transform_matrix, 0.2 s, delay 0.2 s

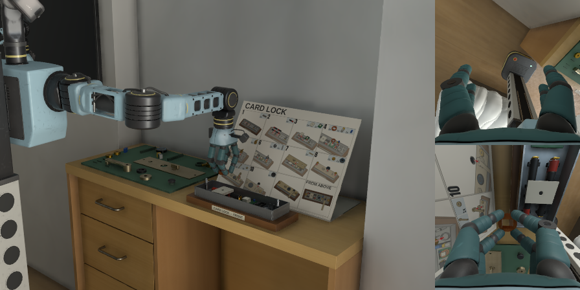R 339 -564 88, 1 0 -100, -100 10 -1, 10, tips 19 -13 131, 19 13 130, -19 13 131, -19 -13 130. L 299 301 257, 0 0 -100, 39 -92 0, 112, tips 19 66 131, 19 -66 131, -19 -66 131, -19 66 131. Base. Camera -998 -1408 613, 81 52 -27, 54 -84 0
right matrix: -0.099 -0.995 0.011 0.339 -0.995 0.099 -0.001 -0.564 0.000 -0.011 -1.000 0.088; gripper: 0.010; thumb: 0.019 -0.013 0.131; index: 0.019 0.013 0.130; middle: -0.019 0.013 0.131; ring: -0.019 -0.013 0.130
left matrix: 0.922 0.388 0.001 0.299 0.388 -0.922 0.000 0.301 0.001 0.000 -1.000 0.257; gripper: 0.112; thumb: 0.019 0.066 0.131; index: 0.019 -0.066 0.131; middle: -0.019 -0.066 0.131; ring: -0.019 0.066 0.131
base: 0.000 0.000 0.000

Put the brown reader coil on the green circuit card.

right matrix: -0.091 -0.996 0.007 0.274 -0.996 0.090 -0.013 -0.669 0.012 -0.008 -1.000 0.081; gripper: 0.000; thumb: 0.019 -0.011 0.130; index: 0.019 0.010 0.130; middle: -0.019 0.009 0.130; ring: -0.019 -0.010 0.130
left matrix: 0.922 0.388 0.001 0.299 0.388 -0.922 0.001 0.300 0.001 -0.001 -1.000 0.257
